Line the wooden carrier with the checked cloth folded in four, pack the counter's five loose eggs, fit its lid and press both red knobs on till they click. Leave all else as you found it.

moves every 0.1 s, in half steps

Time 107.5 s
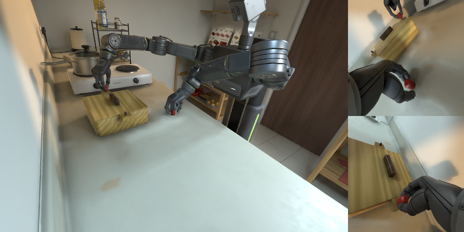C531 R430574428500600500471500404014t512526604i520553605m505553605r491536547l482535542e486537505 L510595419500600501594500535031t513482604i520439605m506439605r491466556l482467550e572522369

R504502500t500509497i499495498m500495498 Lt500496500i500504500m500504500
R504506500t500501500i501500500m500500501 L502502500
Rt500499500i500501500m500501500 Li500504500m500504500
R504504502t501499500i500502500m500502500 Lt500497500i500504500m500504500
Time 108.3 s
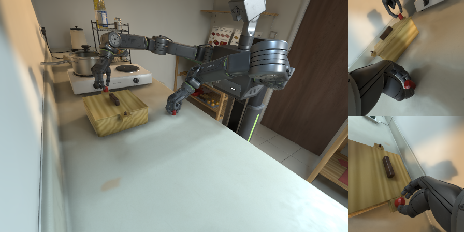C531 R430571428500600500471500404027t512520604i520559605m505560606r491536548l482534544e486537504 L510596419500600501594500535018t513478604i520447605m506447605r491466556l482467550e571522369

R494482468r500498506l501498505 Li500501500m500501500
R494496468l500499502 Lt500493499i499504499m500502499r500500499
R496506478r500500503 L504490498t501486496i499507498m499503498r500500497l500500498
R498514490r500500502l500500501 L504472500t501488497i499505498e510480502
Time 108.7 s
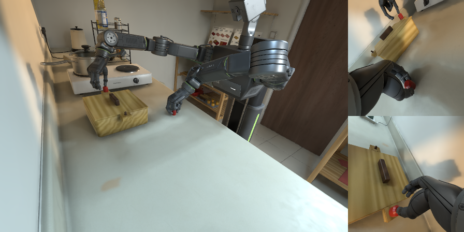C531 R428571423500600500471500404033t512516604i520562605m505562606r491534553l481533547e488537495 L510595419500600501594500535015t512476604i520448605m505448605r491466554l482467549e571522369

R502516498m501500500 L498444496t501488497i499506498m500504498l501500498
R504520500r500500502 L488418490500502500500m500505498r500500498l501499498
R502522500l501500501 L468406472t501488497i499507498r500500498
Rt501500501l501500501 L443412451500504500500r500500498l500500498
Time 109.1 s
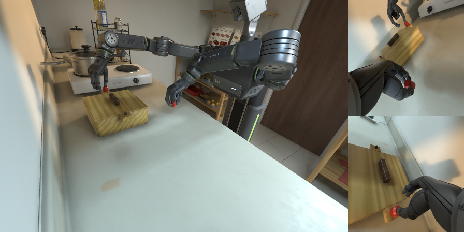C531 R429571423500600500471500404033t511517604i520562605m506562606r491534555l482533548e488537494 L507582417500600500594500534015t512476604i520447605m505448605r492466552l482466546e575516369

Rt502500501l501500501 L421430431500504500500t502487496i499508498m500506498r500500498l500500498e514490496
R498522498500500500500l500500502 L405452417500506500500r500500498e500504498
Rt503500501 L397466410t502486496r500500498l500500498
Rl500500501 L395474406500504500500t502484495i498509497m500507497r500499498
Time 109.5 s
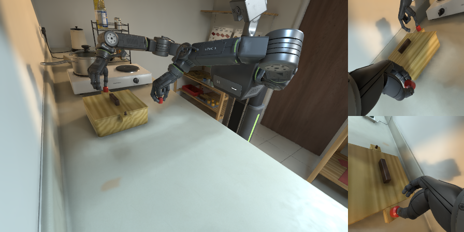C531 R429571422500600501471501404033t511516604i520562605m506562606r491534555l482533550e488537493 L492574403500600501595499532015t513476604i520448605m505448605r492466549l482466544e577516369

Rt504500501 L393478406498504500500t502483495l500499498
L393480406498504502500
L397480410498504502500r500499499e450536527
Rt505501501 L405480415e447534535
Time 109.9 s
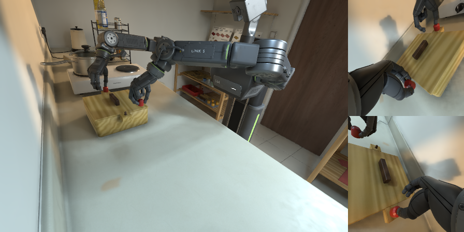C531 R429571422500600501471501404034t511516604i520562605m506562606r491534555l482533550e488537493 L475570388501600501596499529015t513475604i520448605m506448605r492465548l482465543e570522371

L419484429500502502500e449532539
L437490447500502502500
Rt505501501 L460494467
Rt506501501 L478498482
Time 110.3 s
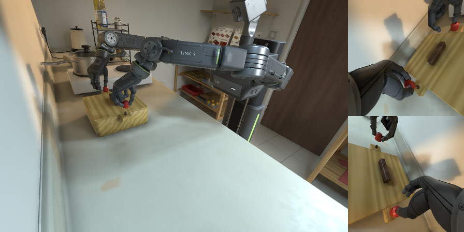C531 R429571422500600501471501404033t511516604i520562605m506562606r491534555l482533550e489537493 L465567379500600501596499528015t513475604i520448605m506448605r492465548l482465543e562526377

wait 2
Rt506501501
hold
R498522500
Rt507501500
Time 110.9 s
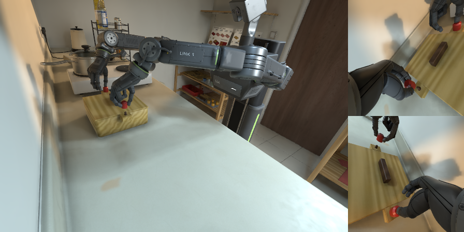C531 R429571423500600501471501404033t512517605i520562605m506562606r491534555l482533550e489537493 L464568378500600501596500528015t513475604i520448605m506448605r492465548l482465543e561527377

L498502500
L496502500
L496502500
hold
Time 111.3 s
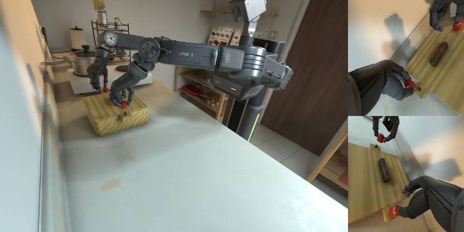C531 R428571423500600501471501404032t512517604i520562605m506562606r491534555l482533550e489537493 L463568379500600501596500528015t513475604i520448605m506448605r492465548l482465543e561527378

hold
R502506500 L502512504
R504492502t507500501 L504522506
R504490502 L506528506
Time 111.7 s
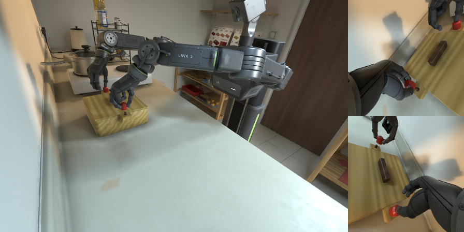C531 R428571423500600501471501404032t516517605i520562605m506562606r491534555l482533550e488537493 L463570379500600501596500528015t513475604i520448605m506448605r492465548l482465543e561528377

R504488502 L506524504
R506474502t498499500 L508518504
R504462508t495499500 L506516504
R498460532t494499500 L504512500
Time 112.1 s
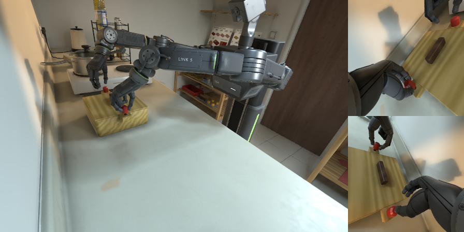C531 R428567423500600500471500404033t515517605i520562605m506562606r491534555l482533550e488536494 L464573380500600501596500528014t513475604i520448605m506448605r492465548l482465543e562529376

R489470564e493484542
R479490596e487494576
R474506618e487506592
R476514618e489512586
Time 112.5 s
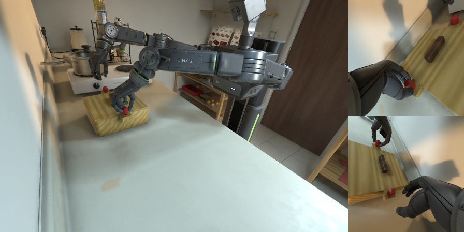C531 R424565439499600500471500404033t513516605i520562605m506562606r491534555l482533550e487534505 L464574379500600501596500528015t513476604i520448605m506449605r492465548l482465543e562529376

R478516608
R483512582 L502500500
R489508560
R495504534
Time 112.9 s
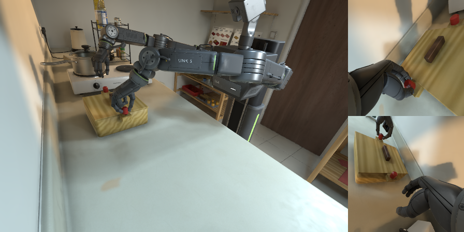C531 R421567452500600500471500404033t513516605i520562605m506562606r491534555l482533550e486536517 L464574379500600501596500528015t513476604i520448605m506449605r492465548l482465543e562529376

R500502514
hold
hold
hold
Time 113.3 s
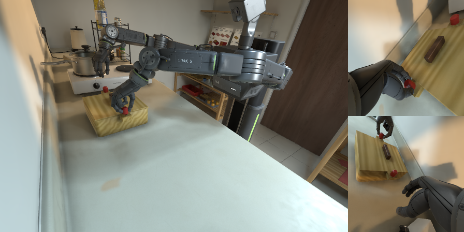C531 R421567453500600500471500404033t513516605i520562605m506562606r491534555l482533550e486536518 L464574379500600501596500528015t513476604i520448605m506449605r492465548l482465543e562529376

L502504500t502487496i499507498m499505498r500499499
L502506500t501496499i500502499m500502499r500499500
L502508500t500501500i500499500m500499500r500501500
L502502500t500501500i500498500r500501500
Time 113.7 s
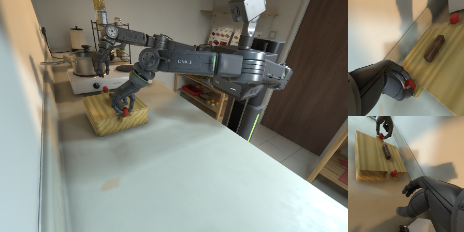C531 R421568453500600500471500404033t513516605i520562605m506562606r491534555l482533550e486536518 L464575379500600501596500528017t513478605i520447605m506448605r492465547l482465543e562530376

L502486500t500501500i500498500m500497500
L502470500t500501500i500497500m500497500
L492466496t500505500i500494500m500493500r500500501l500500501
L480472492t500506500i500493500m500492500r500501503
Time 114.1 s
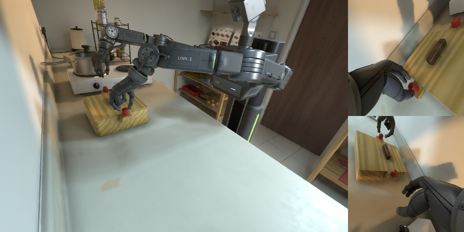C531 R421567453500600500471500404033t513516605i520562605m506562606r491534555l482533550e486536518 L463571379500600501596500528025t512481605i520443605m506443605r492465548l482465543e561529377

L474488492t500504500i500494500l500501503
L476500492r500501506l501503504
L486510494l501502505
L496514496
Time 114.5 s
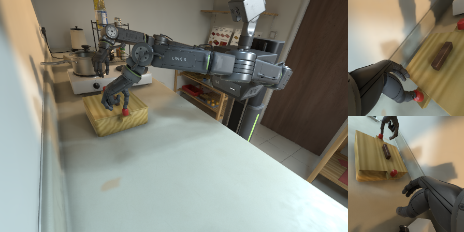C531 R421568453500600500471500404033t513516605i520562605m506562606r491534555l482533550e486536518 L458571378500600501596500528034t512484605i520438605m506438605r492467554l482468548e557531382

L502518498r500500502l500500502
L502524498l500500501
Lt500499500l500500501
L500522498
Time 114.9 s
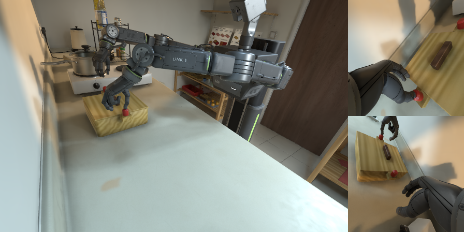C531 R421567454500600500471500404033t513516605i520562605m506562606r491534555l482533550e486536517 L459571378500600501596499528033t512484604i520438605m506438605r492467555l482468549e556532382

hold
hold
R500500498 L500520498498500502500t501499501
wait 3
L500506498t501507501i500494500m500493500
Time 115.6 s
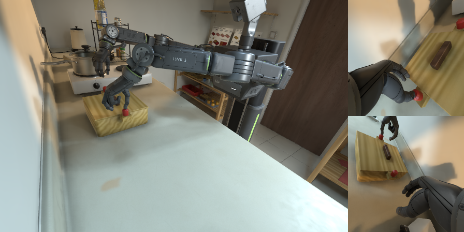C531 R421567454500600500471500404033t513516605i520562605m506562606r491534555l482533550e486536517 L459571378501600501596499528032t512483604i520438605m506438605r492467555l482468550e556532382

L502494500t502514501i500488500m500488500
L502490500t502519500i500488500m500488500e504488500
L506488500t502519499i500492500
L508474500t500508499
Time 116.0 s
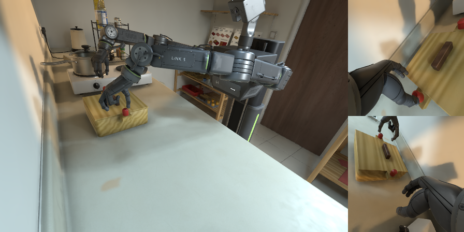C531 R420568453500600500471500404033t513516605i520562605m506562606r491534555l482533550e486536517 L458571378500600501596499528061t514499605i520426605m506426605r492467555l482468550e557530382

L512462498t499499500
L530460480t499495500
L553470459
L581488435
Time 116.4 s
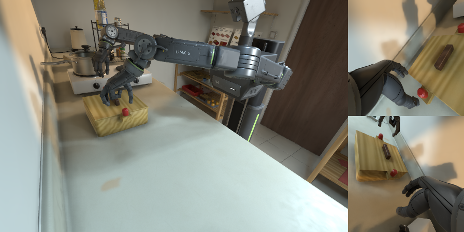C531 R421568454500600500471500404033t513516605i520562605m506562606r491534555l482533550e486536518 L462565376500600500596500528060t513498604i520425605m506425605r492467555l482468550e560527379

L597502423e585486415
L599514423
L589516431
L569514447
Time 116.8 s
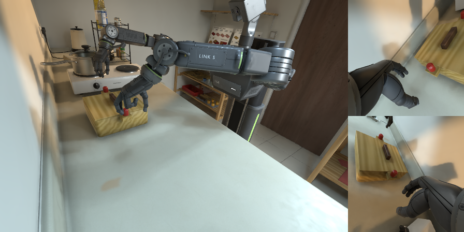C531 R421567453500600500471500404033t513516605i520562605m506562606r491534555l482533550e486536518 L477566363499600500596501528059t513497604i520425605m506425605r492467555l482468550e575525365

L551510461
L530504480
hold
hold
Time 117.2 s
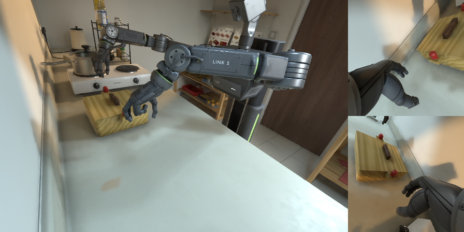C531 R421567453500600500471500404033t513516605i520562605m506562606r491534555l482533550e486536518 L483567358499600500596500528059t513497604i520425605m506425605r492467555l482468550e582526361

L504500500
hold
hold
hold
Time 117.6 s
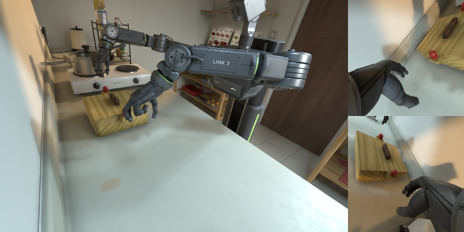C531 R421567453500600500471500404033t513516605i520562605m506562606r491534555l482533550e486536518 L483567358500600500596500528059t513497604i520425605m506425605r492467555l482468550e582526361

hold
hold
hold
hold
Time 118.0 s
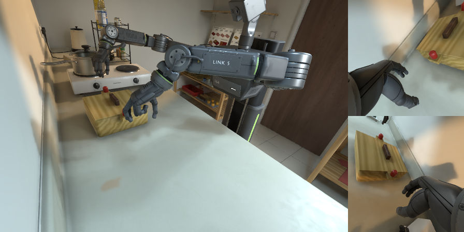C531 R421567453500600500471500404033t513516605i520562605m506562606r491534555l482533550e486536518 L483568358500600500596500528059t513497604i520425605m506425605r492467555l482468550e582526360

done
